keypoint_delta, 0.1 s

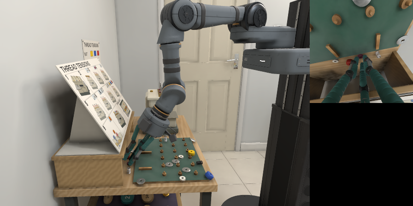R -102 391 655, -55 84 -1, 44 28 -85, 17. Base. Camera 413, -1 26 96, 100 2 0

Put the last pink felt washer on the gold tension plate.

R501501501482485511494495486
